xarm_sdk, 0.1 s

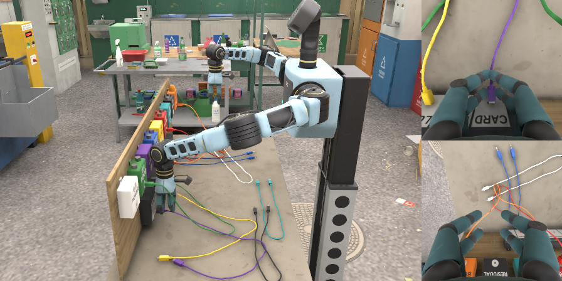R 399 -326 1118, 2 0 -100, -1 100 0, 31, tips 19 -24 131, 19 23 131, -19 23 131, -19 -24 131. L 546 274 909, 0 1 -100, 0 100 1, 0, tips 19 0 129, 19 -8 132, -19 -13 131, -19 12 131. Base. Camera 334 1379 1657, 5 -91 -40, -100 -5 -1
right.set_servo_cartesian([399.0, -325.9, 1117.8, -180.0, 0.9, -179.6])
right.set_gripper_position(233)
right.move_thumb(18.6, -23.5, 131.2)
right.move_index(18.6, 23.2, 130.8)
right.move_middle(-18.6, 23.2, 131.1)
right.move_ring(-18.6, -23.7, 130.9)
left.set_servo_cartesian([546.2, 274.0, 909.5, 179.6, -0.1, 179.8])
left.set_gripper_position(0)
left.move_thumb(18.5, 0.2, 129.4)
left.move_index(18.6, -7.9, 132.0)
left.move_middle(-18.6, -13.2, 130.6)
left.move_ring(-18.6, 12.4, 130.7)
base.move(0.0, 0.0, 0.0)

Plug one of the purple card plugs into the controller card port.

right.set_servo_cartesian([400.2, -326.0, 1117.2, -180.0, 0.7, -179.6])
right.set_gripper_position(238)
right.move_thumb(18.6, -24.4, 131.0)
right.move_index(18.6, 23.6, 130.9)
right.move_middle(-18.6, 23.0, 131.1)
right.move_ring(-18.6, -23.4, 130.8)
left.set_servo_cartesian([558.7, 274.3, 908.8, 179.6, 0.7, 179.8])
left.move_thumb(18.8, -33.5, 99.6)
left.move_index(18.6, 41.7, 76.6)
left.move_middle(-18.6, 34.9, 83.8)
left.move_ring(-18.6, -35.8, 82.9)
base.move(-0.2, 0.0, 0.0)
